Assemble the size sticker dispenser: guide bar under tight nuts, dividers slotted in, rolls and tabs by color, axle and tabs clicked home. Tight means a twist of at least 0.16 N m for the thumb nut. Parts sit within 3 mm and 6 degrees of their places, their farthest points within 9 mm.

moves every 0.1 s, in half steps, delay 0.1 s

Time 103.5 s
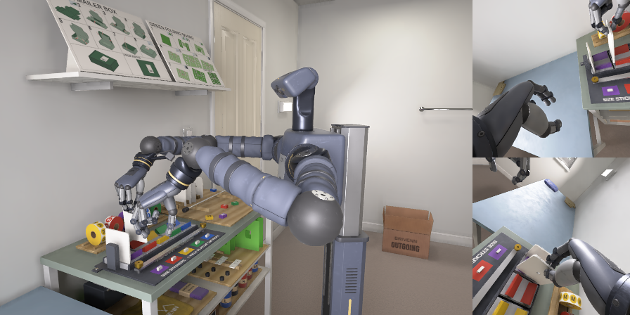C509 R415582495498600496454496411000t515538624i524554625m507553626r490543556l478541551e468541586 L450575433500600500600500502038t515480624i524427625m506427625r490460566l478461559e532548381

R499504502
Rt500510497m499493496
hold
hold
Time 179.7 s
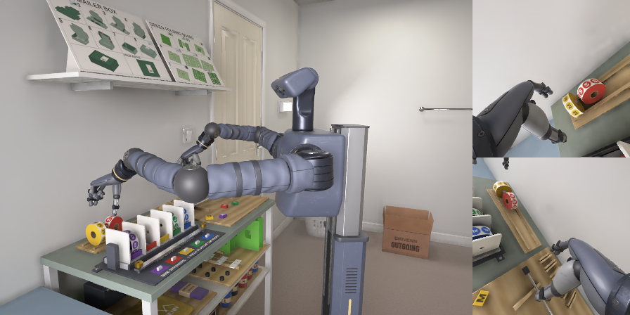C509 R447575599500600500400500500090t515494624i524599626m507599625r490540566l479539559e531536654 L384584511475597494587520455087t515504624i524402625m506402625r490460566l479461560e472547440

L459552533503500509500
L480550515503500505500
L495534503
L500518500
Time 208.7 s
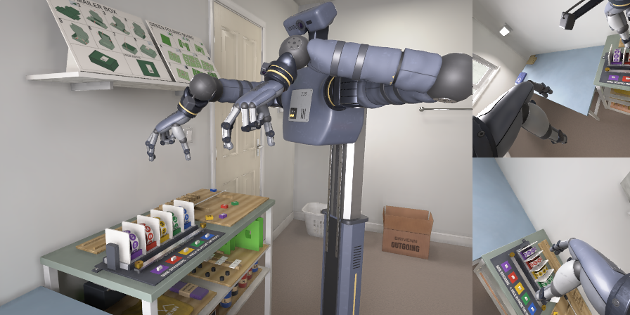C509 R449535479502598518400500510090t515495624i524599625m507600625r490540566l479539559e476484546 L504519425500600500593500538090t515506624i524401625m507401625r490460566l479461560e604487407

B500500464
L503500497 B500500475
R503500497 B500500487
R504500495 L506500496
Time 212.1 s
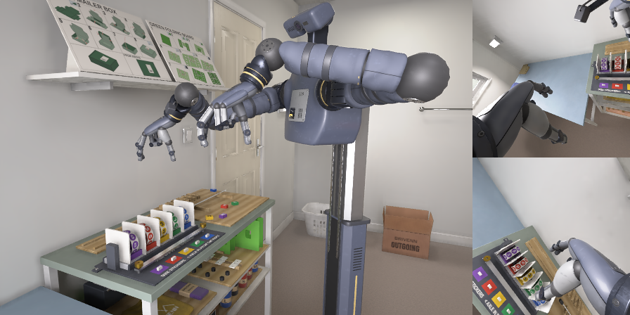C509 R435540499500599515401498513090t515495624i524599625m507600625r490540566l479539559e478511566 L493519434500600500596500529090t515506624i524401625m507401625r490460566l479461560e588487406

R456538568494484504500e482518591
R459540577497482503500e487518601
R466542583497480503500e492516607
R475546588497478503500e498514613
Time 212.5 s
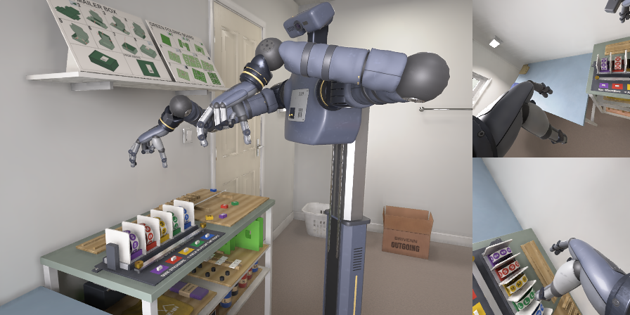C509 R425548513495599512400495500090t515495624i524599625m507600625r490540566l479539559e474515585 L493519434500600500596500529090t515506624i524401625m507401625r490460566l479461560e588486406

R483546595497480503500e507510618
R491542602497484501500e515502619
R500538606498486499500e523496620
R511536607496486499500e530492618
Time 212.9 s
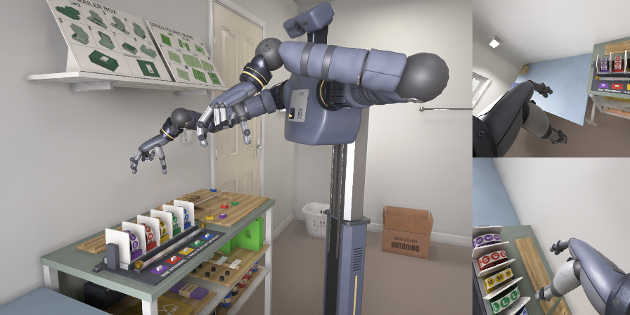C509 R420558533491599509401493486090t515495624i524599625m507600625r490540566l479539559e475517610 L492519434500600500596500529090t515506624i524401625m507401625r490460566l479461560e588486406

R521536606497486497500e539488616
R528528604497488495500e544480608
R531522601497492495500e549476601
R535518596497494495500e552472591
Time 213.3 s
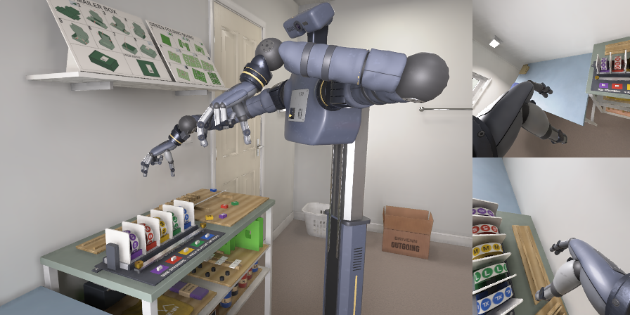C509 R424565556492600506403494476090t515495624i524599625m507600625r490540566l479539559e483515635 L493519434500600500596500529090t515506624i524401625m507401625r490460566l479461560e588486406

R540514589497496495500e554470584
R543510580496496494500e556470573
R544506570496496494500e552466564
R543502561497498495500
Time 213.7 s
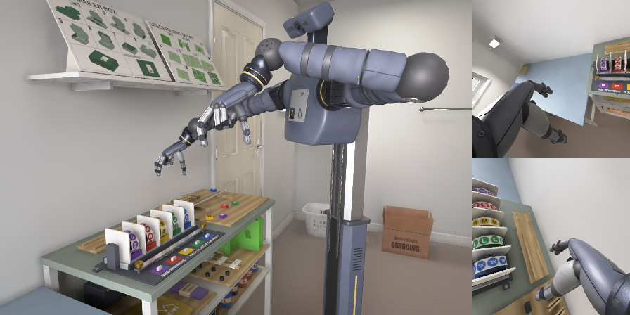C509 R433568575496600503404497472090t515495624i524599625m507600625r490540566l479539559e495509653 L493519434500600500596500529090t515506624i524401625m507401625r490460566l479461560e588487406

R540502551497498495500
R535502541497498495500
R527500532
R521500524499500497500
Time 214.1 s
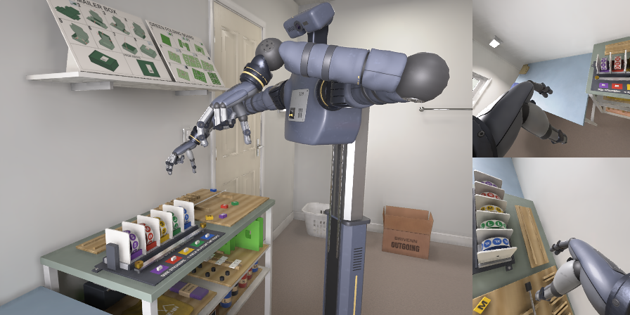C509 R442569587499600501404499471090t515495624i524599625m507600625r490540566l479539559e504502663 L493519434500600500596500529090t515506624i524401625m507401625r490460566l479461560e588487406

R515500513
R506498506
hold
hold
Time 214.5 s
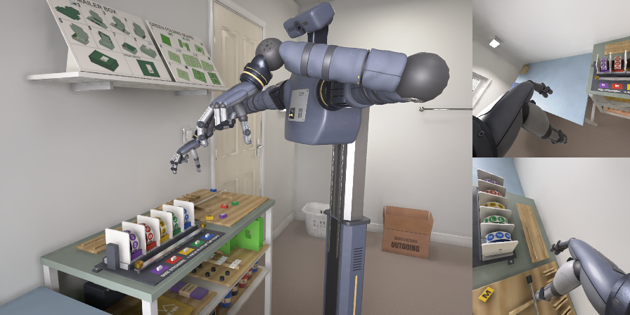C509 R445569590500600500404500471090t515495624i524599625m507600625r490540566l479539559e508500666 L493519434500600500596500529090t515506624i524401625m507401625r490460566l479461560e588487406

hold
R500500500498500499500
Re506510502
R499500502500500500500e508520501
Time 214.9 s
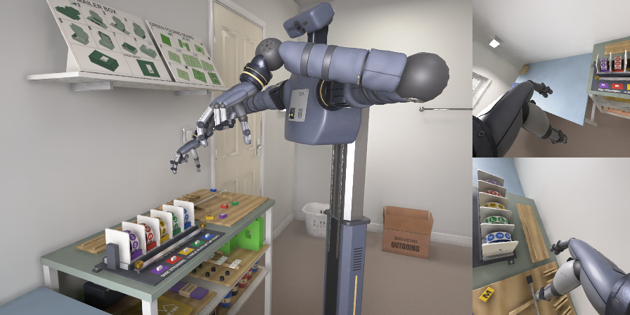C509 R445569590500600500404500471090t515495624i524599625m507600625r490540566l479539559e508500666 L493519434500600500596500529090t515506624i524401625m507401625r490460566l479461560e588487406

Re507524498
R500500500e509526499
Re511528499
Re511526499
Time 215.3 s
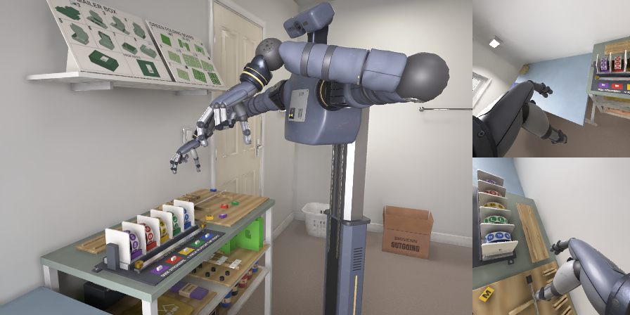C509 R445569590500600500404500470090t515495624i524599625m507600625r490540566l479539559e510505666 L493519434500600500596500529090t515506624i524401625m507401625r490460566l479461560e588487406

Re511530497
Re512534496
Re515538494
Re515540492
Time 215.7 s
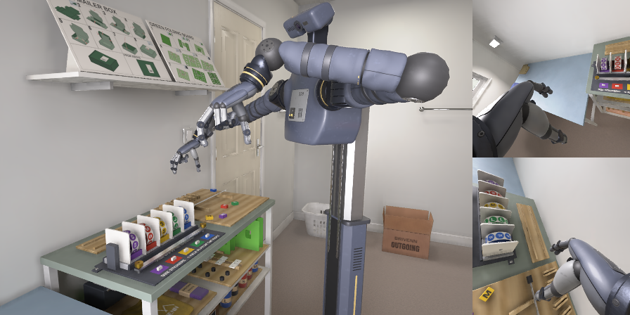C509 R445569590500600500404500470090t515495624i524599625m507600625r490540566l479539559e513511665 L493519434500600500596500529090t515506624i524401625m507401625r490460566l479461560e588486406

Re516544491
Re517550487
Re517548487
hold
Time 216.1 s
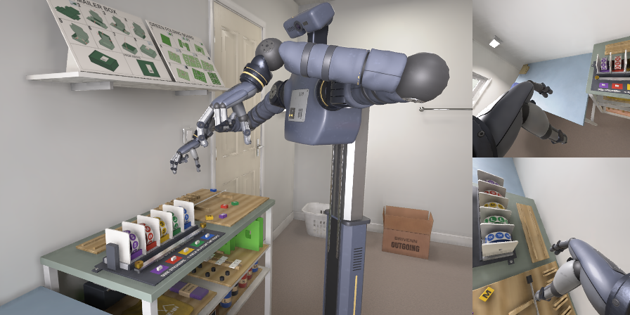C509 R445569590500600500404500470090t515495624i524599625m507600625r490540566l479539559e516521663 L493519434500600500596500529090t515506624i524401625m507401625r490460566l479461560e588487406

hold
hold
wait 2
Rt500498500i499502500r500499503l500499501
Rt500496499i498504499m499503500r500498517l502496509
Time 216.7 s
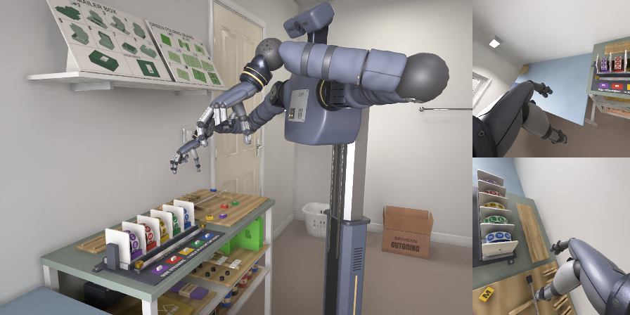C509 R445569590500600500404500470090t515494624i524599625m507600625r490540566l479539559e517524662 L493519434500600500596500529090t515506624i524401625m507401625r490460566l479461560e588487406

Rt500495499i498505499m498505500r498519546l500505533
Rt500495499i498504499m498506500r496555551l495535547
Rr497559534l490563532
Rm499502500r500541508l493557507
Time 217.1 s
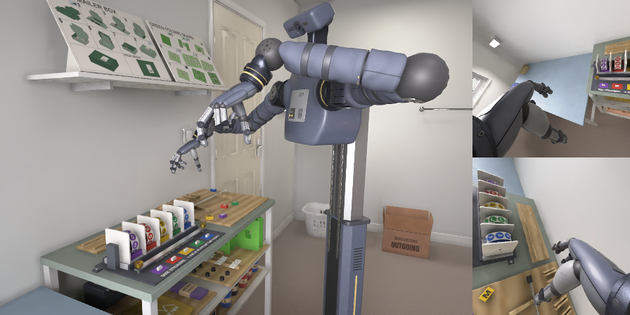C509 R445569590500600500404500470096t515488623i521605624m505605625r487574621l477558605e517524662 L493519434500600500596500529090t515506624i524401625m507401625r490460566l479461560e588487406

Rr501518498l497531493
Rr501511498l501511495
Rr500507499
hold
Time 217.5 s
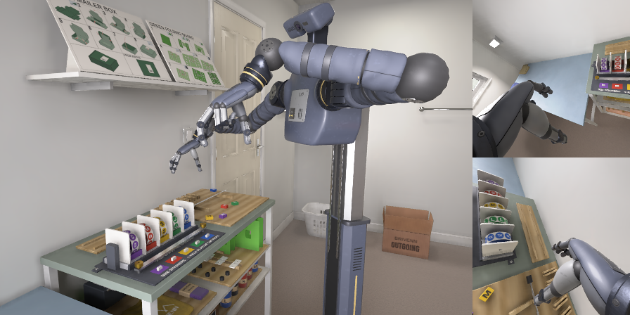C509 R445569590500600500404500470096t515488623i521605624m504606625r488605622l472604602e517524662 L493519434500600500596500529090t515506624i524401625m507401625r490460566l479461560e588487406

hold
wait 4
R503506505500490500500t500507501i500496501m500498500r500498500l500499501
R505512510498478499500t500516501i500486501m500489500r500489500l500492504
R506518519498464499500t500516501i500486501m500488500r500488500
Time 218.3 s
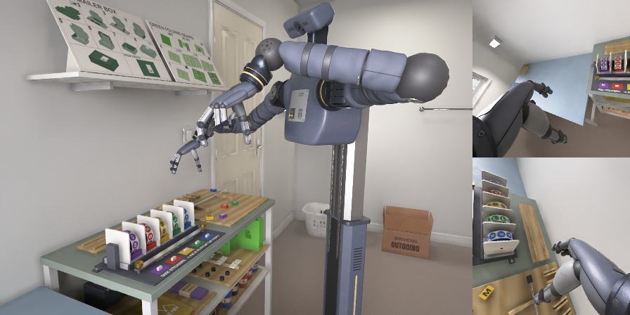C509 R445569591500600500405500468096t515489623i521604625m504606625r488606622l472604602e518523663 L493519434500600500596500529090t515506624i524401625m507401625r490460566l479461560e588487406

R507524523496454499500t500513500i500489500m500488500r500489500l500490505
R508530526496448499500t500513500i500489500m500488500r500488500l500488502
R508530528496444499500t500514500i500489500m500488500r500488500l500488501
R508530528497442497500t500514500i500489500m500488500r500488500l500487500
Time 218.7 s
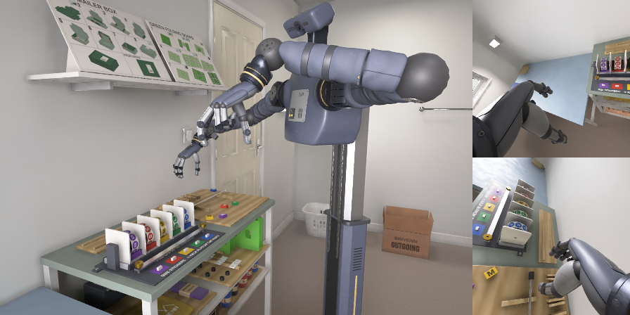C509 R447574595501600498420500440064t515509624i521587626m504590625r488590622l473589609e520514668 L493519434500600500596500529090t515506624i524401625m507401625r490460566l479461560e588487406

R506528527497442497500t500511500i500489500m500488500r500488500l500488500
R508528526497442497500t500508500i500488500m500488500r500488500l500494500
R511530525497442497500t500501500i500494500m500493500r500493500l500495500
R511530525497442497500t500502500i500496500m500495500r500495500l500497500
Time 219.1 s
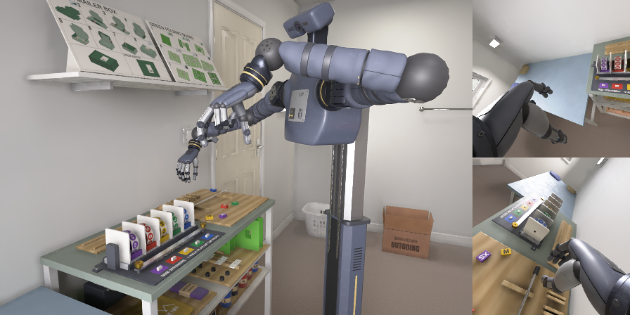C509 R449581602505600497457500410032t515524624i521570626m504572625r488573622l473573609e519514668 L493519434500600500596500529090t515506624i524401625m507401625r490460566l479461560e588487406

R508530526497442497500i500497499m500499499r500497500
R508530526499442497500t500508498i500494498m500498499
R508530526501442496500t500501500i500499500m500499500
R508530526501442496500t500505499i500498500m500498500
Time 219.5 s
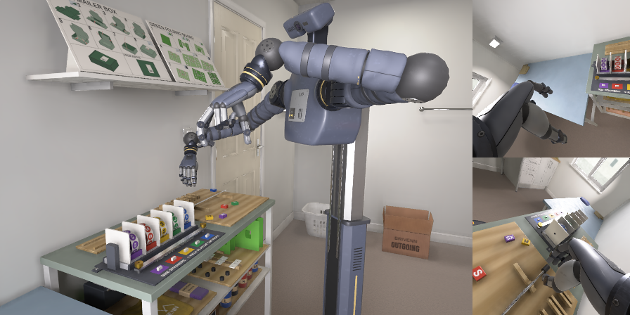C509 R451588607508600498498498400024t515528624i521565624m504569625r488569622l473571609e515522662 L493519434500600500596500529090t515506624i524401625m507401625r490460566l479461560e588487406

R508530526501442496500t500499501i500502501m500501501
R509530524501442496500t500498500i500502500m500499500
R509530524501442496500
R508530526501442496500t500498500
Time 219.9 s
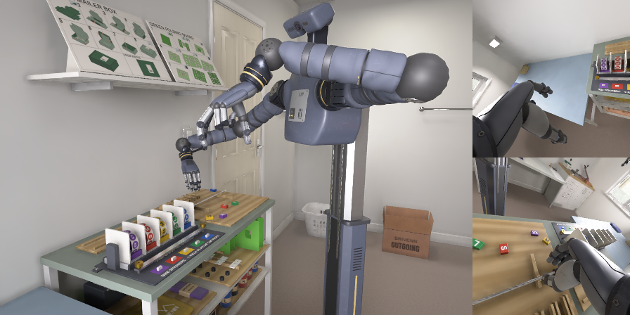C509 R453594613511599503540498408025t515527624i521567625m504569625r488569622l473571609e508528654 L493519434500600500596500529090t515506624i524401625m507401625r490460566l479461560e588487406

R508530526503442497500
R508530526503442497500
R511530525503444497500
R511530525503444497500
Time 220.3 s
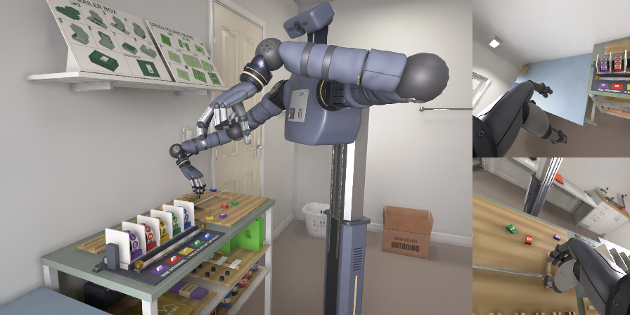C509 R454600618511599508571498430026t515526624i521567625m504568625r488569622l473571609e500531646 L493519434500600500596500529090t515506624i524401625m507401625r490460566l479461560e588487406

R509528524503446499500
R506522519503458499500
R506514513503470499500
R504508508503484499500
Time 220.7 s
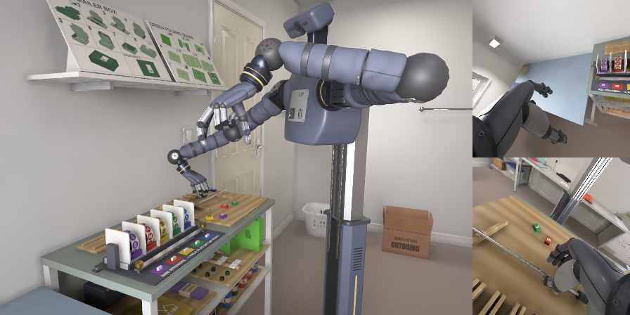C509 R456606624509599514593497463026t515526624i521568625m504568625r488569622l473571609e497532641 L493519434500600500596500529090t515506624i524401625m507401625r490460566l479461560e588487406

R501504503502492501500
hold
hold
R499500502
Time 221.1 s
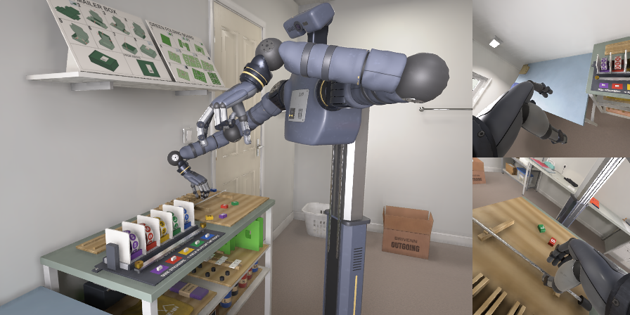C509 R457607624508599515595497469026t515526624i521568625m504568625r488569622l473571609e497532640 L493519434500600500596500529090t515506624i524401625m507401625r490460566l479461560e588487406

hold
R500500500
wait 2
R502514501t500503500i500497500m500496500r500496500l500496500
R503530503t500504500i500496500r500495500l500495500
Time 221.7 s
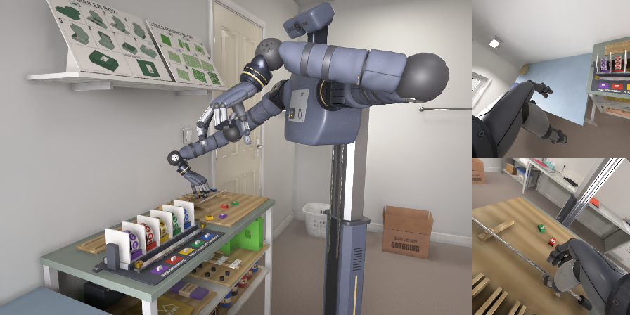C509 R456607624508599515595497469026t515526624i521568625m504568625r488569622l473571609e497532640 L493519434500600500596500529090t515506624i524401625m507401625r490460566l479461560e588487406

R503534503i500496500m500496500r500495500l500495500
R500530500t500503500i500496500m500496500r500495500l500495500
R500520500t500503500i500496500m500496500r500495500l500495500
R500508500t500503500i500496500m500496500r500495500l500495500
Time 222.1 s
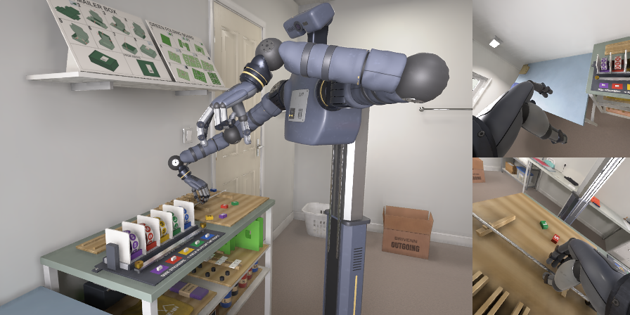C509 R457614625508598515595497469017t515530624i521563625m504563625r488563622l473564609e496534637 L493519434500600500596500529090t515506624i524401625m507401625r490460566l479461560e588487406

Rt500503500i500496500m500495500r500495500l500495500
R500500500t500503500i500496500m500495500r500495500l500495500
Rt500503500i500496500m500495500r500495500l500495500
Rt500504500i500495500m500495500r500495500l500495500
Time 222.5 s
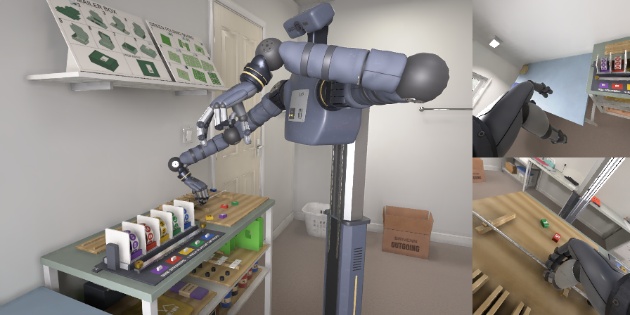C509 R457615625508599515595497469008t515534624i521558625m504557625r488556622l472558609e496535636 L493519434500600500596500529090t515506624i524401625m507401625r490460566l479461560e588487406

R500500500t500507500m500496500
Rt501512497
Rt501513496
Ri500496499
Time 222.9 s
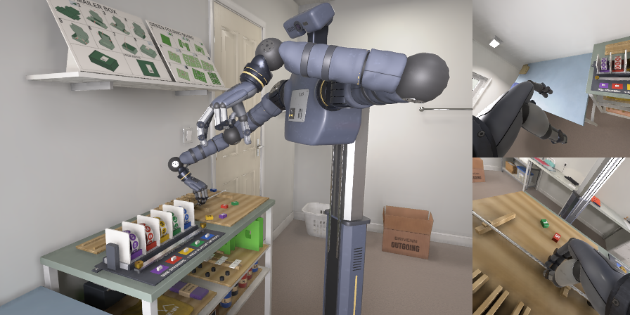C509 R457615625508599515595498469003t516536625i521556626m504553626r488552622l472553609e496535636 L493519434500600500596500529090t515506624i524401625m507401625r490460566l479461560e588487406

Rt500510497m500497499
Rr500498499
Ri500494498
hold
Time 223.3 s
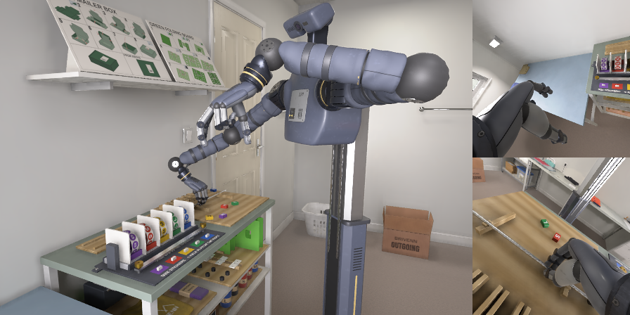C509 R457615625508599515595497469003t516538624i521557627m504554626r488552622l472553609e496535636 L493519434500600500596500529090t515506624i524401625m507401625r490460566l479461560e588487406

hold
hold
R500492500
R500482500
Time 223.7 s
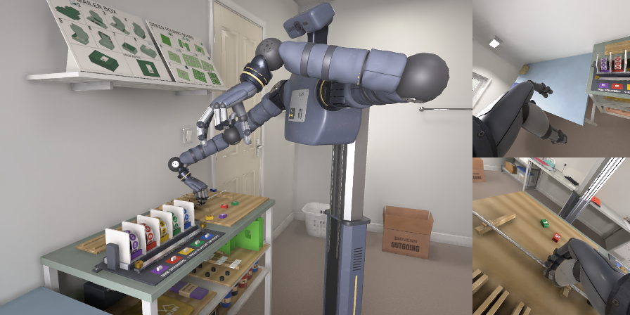C509 R457615625508599515595497469003t516537625i522557626m504554626r487552622l472553609e496535636 L493519434500600500596500529090t515506624i524401625m507401625r490460566l479461560e588487406

R500468500
R502460501
R500458500
R500464500
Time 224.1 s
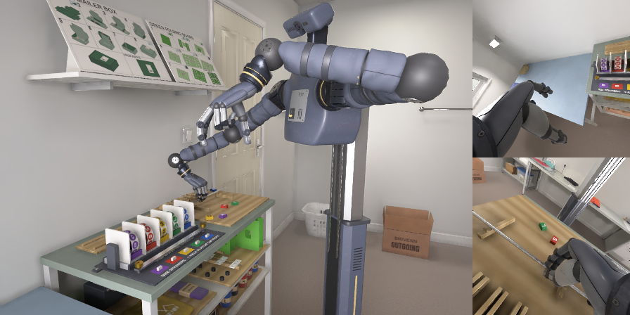C509 R457609625507599516595498469003t516537625i522557626m504554626r487552622l472553609e497533640 L493519434500600500596500529090t515506624i524401625m507401625r490460566l479461560e588487406

R500478500
R500490500
hold
hold
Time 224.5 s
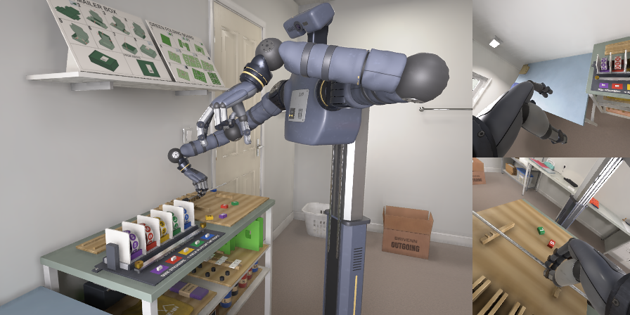C509 R457604625508599515595498469003t516537625i522557626m504554626r487552622l472553609e497531642 L493519434500600500596500529090t515506624i524401625m507401625r490460566l479461560e588487406

hold
hold
hold
Re506510494
R500498500500502500500
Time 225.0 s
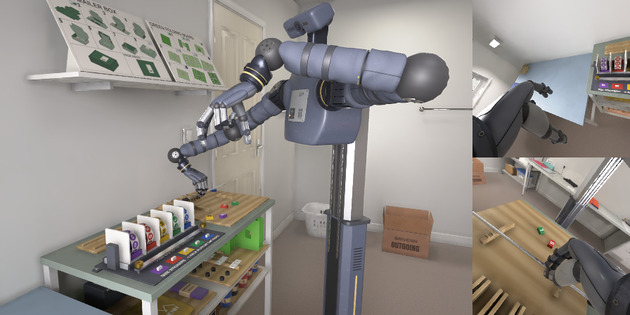C509 R457604625508599515595498469003t516537625i522557626m504554626r487552622l472553609e497531642 L493519434500600500596500529090t515506624i524401625m507401625r490460566l479461560e588487406

R504500499500508500500e509516497
R506498502500516500500e512514502
R508500503500526500500
R509500503500534500500
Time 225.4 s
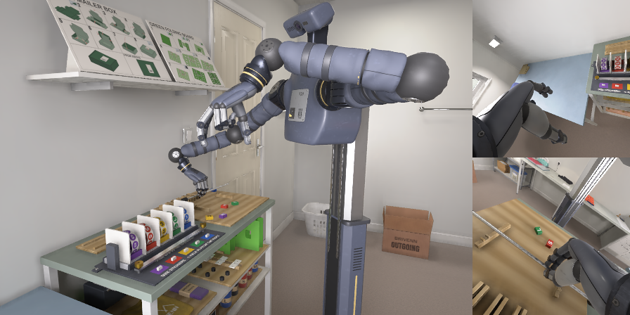C509 R458604625509599515592497461003t516537625i522557626m504554626r487552622l472553609e500534641 L493519434500600500596500529090t515506624i524401625m507401625r490460566l479461560e588486406

R513500504500542500500
R513498504500546500500
R513498504500546500500
R513500504500546500500
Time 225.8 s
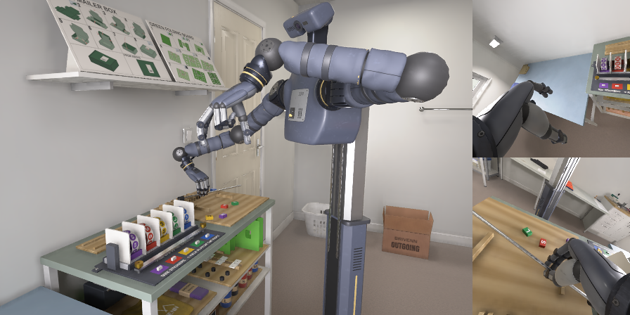C509 R460604625513598511575497434003t516537625i522557626m504554626r487552622l472553609e504535645 L493519434500600500596500529090t515506624i524401625m507401625r490460566l479461560e588486406

R515500505500548500500
R513500504500548500500
R513500504499548502500
R515500505499546502500
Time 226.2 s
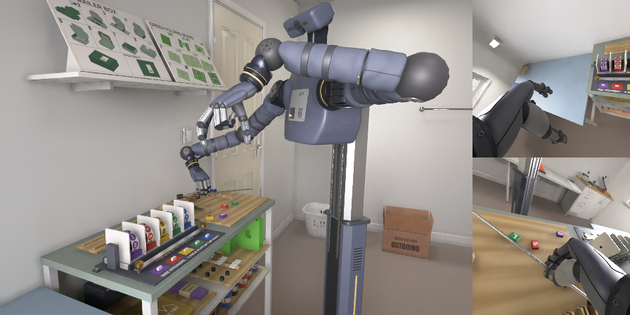C509 R463604626517598506548498412003t516537625i522557626m504554626r487552622l472553609e512534652 L493519434500600500596500529090t515506624i524401625m507401625r490460566l479461560e588486406

R515500505500546500500
R515500505500548500500
R516500503498548499500
R515500505498546499500
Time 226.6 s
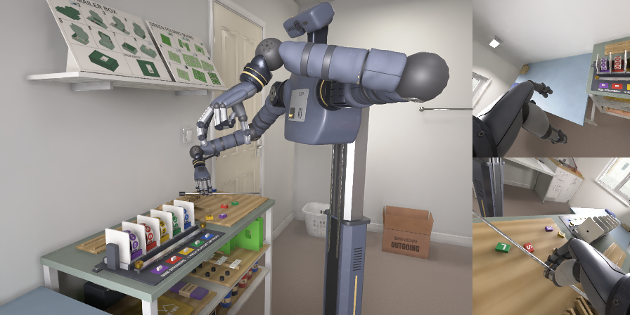C509 R466605627518598500514498401003t516537625i522557626m504554626r487551622l472553609e522533659 L493519434500600500596500529090t515506624i524401625m507401625r490460566l479461560e588486406

R515500505500546500500
R515500505501548503500e551474532
R516500503499548502500
R515498505500546500500
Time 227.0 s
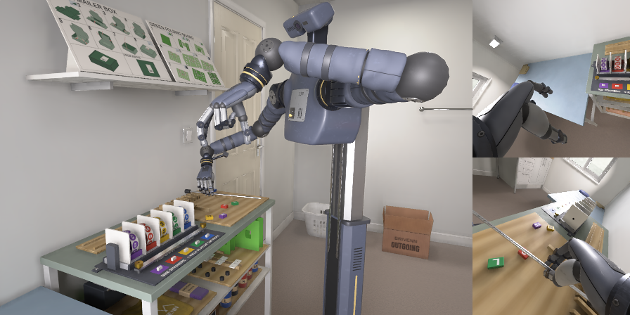C509 R469605628516599494479497402003t516537625i522557626m504554626r487551622l472553609e533529665 L493519434500600500596500529090t515506624i524401625m507401625r490460566l479461560e588486406

R515500505500546500500
R516500503500546500500
R516500503500548500500
R516500503500548500500
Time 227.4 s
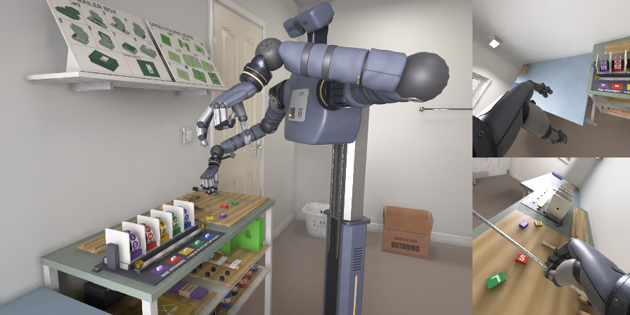C509 R473605628513598489446497416003t516537625i522557626m504554626r487551622l472553609e544524670 L493519434500600500596500529090t515506624i524401625m507401625r490460566l479461560e588486406

R516500503500546500500e545480511
R516502503500546500500e538472513
R515502505500548500500
R515500505500548500500
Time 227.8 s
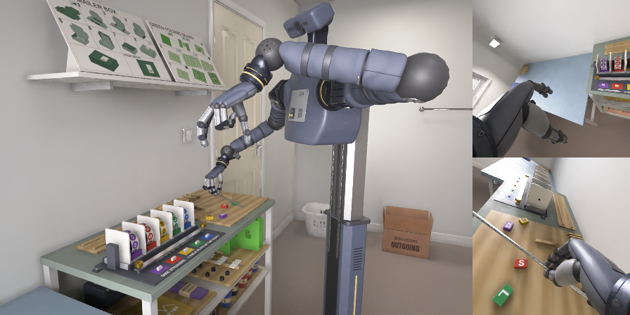C509 R476605629509598485420497440003t516537625i522557626m504554626r487551622l472553609e554520672 L493519434500600500596500529090t515506624i524401625m507401625r490460566l479461560e588487406

R516500501500546500500e544498496
R517500499500546500500e574540474
R516500503500548500500e592570451
R515498505500548500500
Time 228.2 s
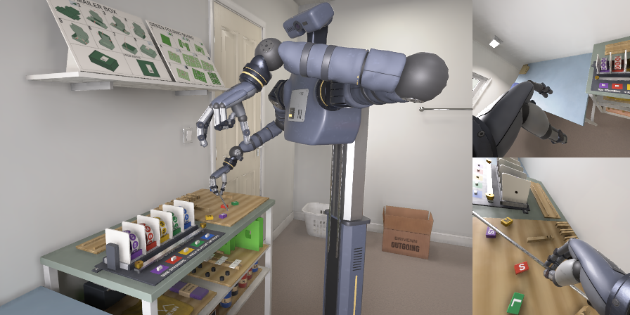C509 R479605630503598483405497470003t516537625i522557626m504554626r487551622l472553609e564520671 L492519434500600500596500529090t515506624i524401625m507401625r490460566l479461560e588487406

R516500503502548501500
R514500503502548501500
R514500503500546500500
R514500503500542500500
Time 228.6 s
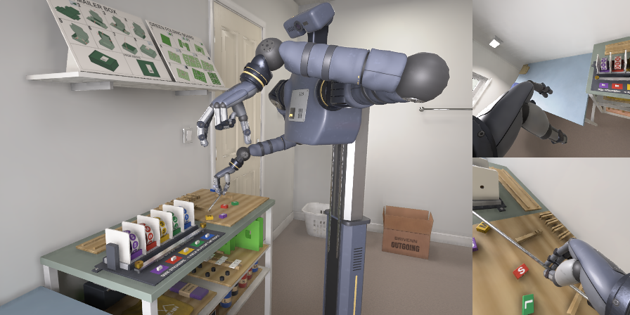C509 R482605631496598483400497506003t516537625i522557626m504554626r487551622l472553609e583537654 L493519434500600500596500529090t515506624i524401625m507401625r490460566l479461560e588487406

R512502502502534501500
R508500503502526501500
R504500501500516500500
hold
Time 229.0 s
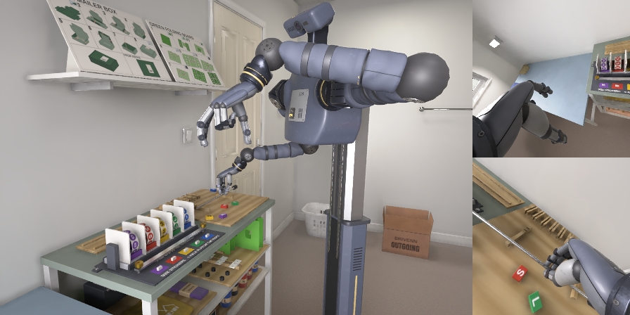C509 R484606631492598484404497529003t516537625i522557626m504554626r487551622l472553609e590547638 L493519434500600500596500529090t515506624i524401625m507401625r490460566l479461560e588487406

R502500501500502500500
hold
hold
R500498500
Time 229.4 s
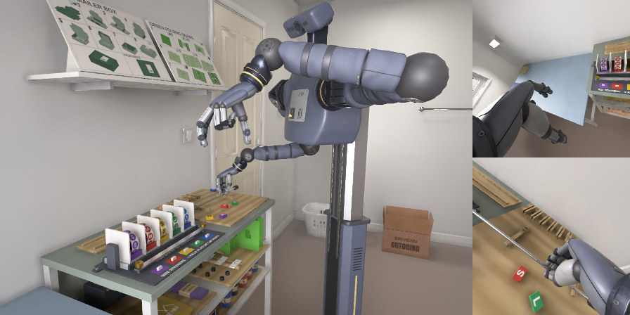C509 R484606631492598484405497531003t516537625i522557626m504554626r487551622l472553609e591548635 L493519434500600500596500529090t515506624i524401625m507401625r490460566l479461560e588487406

hold
hold
R492500485501500498500
R485500470
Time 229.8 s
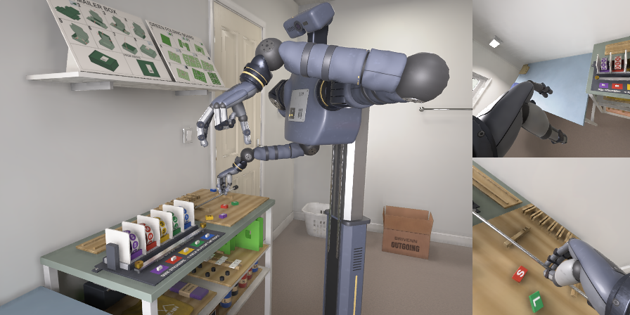C509 R484606631492598485405497531003t516537625i522557626m504554626r487551622l472553609e591548636 L493519434500600500596500529090t515506624i524401625m507401625r490460566l479461560e588487406

R479498457
R476498452
R477498456
R482498465
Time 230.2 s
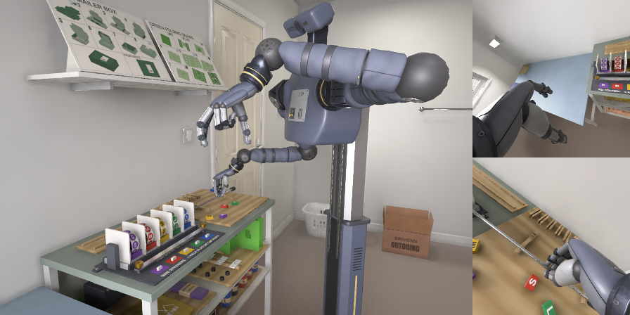C509 R479606622492599485405497531003t516537625i522557626m504554626r487551622l472553609e587554630 L493519434500600500596500529090t515506624i524401625m507401625r490460566l479461560e588487406

R486500472
R489498477
R489500475e485508493
R487498475e485506501
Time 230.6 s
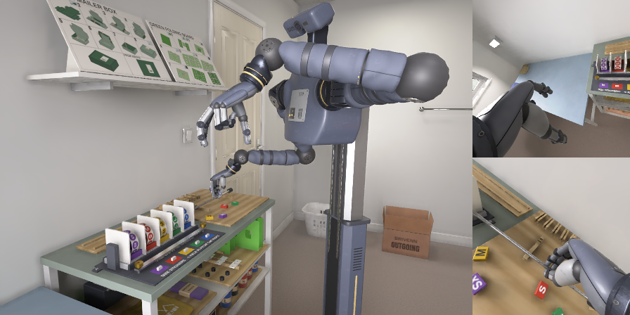C509 R476606616492599485405498531003t516537625i522557626m504554626r487551622l472553609e584558626 L493519434500600500596500529090t515506624i524401625m507401625r490460566l479461560e588487406

R487498477e484506505
R490498480e485504506
R494498487
hold
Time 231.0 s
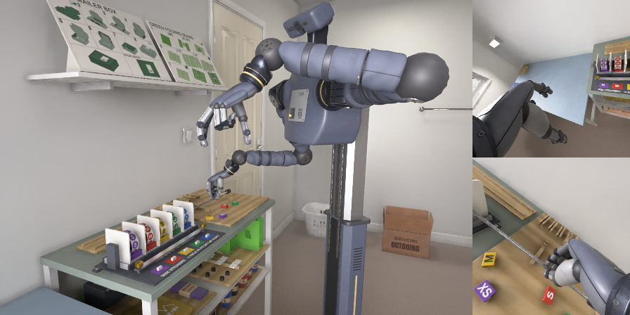C509 R474606611492599485405497531003t516537625i522557626m504554626r487551622l472553609e580559626 L493519434500600500596500529090t515506624i524401625m507401625r490460566l479461560e588487406

hold
hold
R494500487
R486500472
R480500458e474516483
